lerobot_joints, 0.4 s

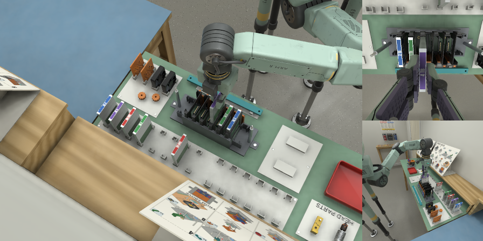R joints -44 115 66 110 57 102 114, 597 -130 201, 0 0 -100, -15 -99 0, 9. Torso joints 594. Base. Camera 1029 35 1146, -33 -22 -92, -39 92 -9
{"j1.pos": -44.2, "j2.pos": 115.4, "j3.pos": 65.9, "j4.pos": 110.2, "j5.pos": 57.3, "j6.pos": 101.5, "j7.pos": 113.6, "grip.pos": 7, "t1.pos": 594.3, "forward.pos": 0.0, "left.pos": 0.0, "turn_left.pos": 0.0}

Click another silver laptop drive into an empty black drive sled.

{"j1.pos": -44.5, "j2.pos": 112.7, "j3.pos": 68.9, "j4.pos": 114.2, "j5.pos": 60.6, "j6.pos": 98.3, "j7.pos": 112.3, "grip.pos": 0, "t1.pos": 594.3, "forward.pos": 0.0, "left.pos": 0.0, "turn_left.pos": 0.0}
